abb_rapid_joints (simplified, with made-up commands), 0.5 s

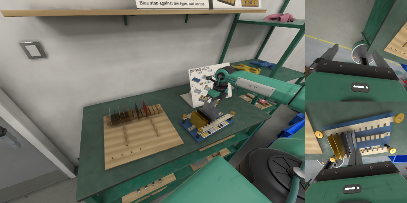R joints 87 99 -89 103 -90 87 7, 401 -642 159, 0 0 -100, -6 -100 0, 0. L joints 98 55 -87 107 98 -98 53, 553 287 264, 0 0 -100, 0 -100 0, 110. Torso joints 620. Base. Head -32 38. Camera 127 -47 624, 67 -41 -62, -53 -85 0
T_ROB_R: MoveAbsJ [87.2,99.1,-89.4,103.3,-90.1,87.4,7.5], v10, fine, tool0;
T_ROB_R: g_MoveTo 0.0;
T_ROB_L: MoveAbsJ [98.2,55.2,-86.5,107.1,97.6,-98.3,52.7], v10, fine, tool0;
T_ROB_L: g_MoveTo 110.0;
Set_torso [620.5];
Set_base [0.0,0.0,0.0];
Set_head [-31.8,38.2];

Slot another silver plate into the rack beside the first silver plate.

T_ROB_R: MoveAbsJ [86.4,99.2,-90.0,103.3,-90.3,86.0,7.4], v20, fine, tool0;
